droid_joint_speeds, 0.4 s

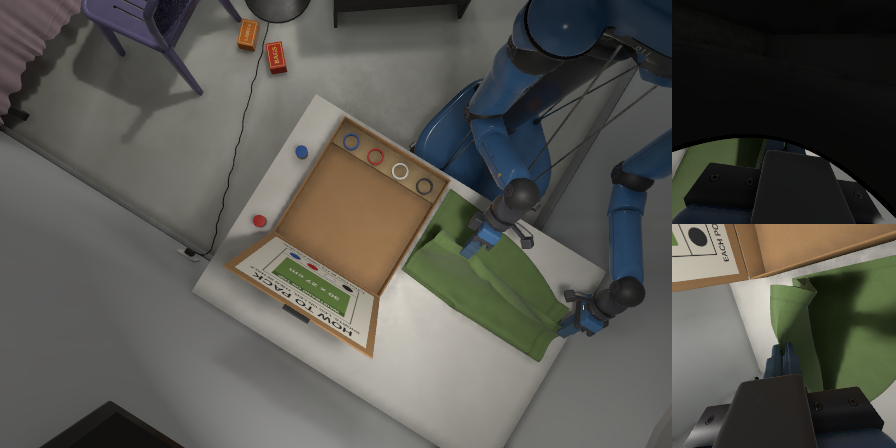R joints -20 -1 138 -24 -99 114, 482 -163 200, 64 -19 -74, -71 21 -67, 5. L joints 0 9 105 11 -76 74, 615 177 94, 61 -18 -77, 74 -22 64, 7. Torso joints 642. Base. Camera 566 -492 1445, -5 -1 -100, -27 96 0

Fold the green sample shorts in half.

[-0.29, -0.45, 0.05, -0.22, 0.36, 0.36, 1.00, 0.04, -0.15, 0.01, 0.08, 0.24, -0.08, 0.91, 0.000, 0.000, 0.000, 0.000]
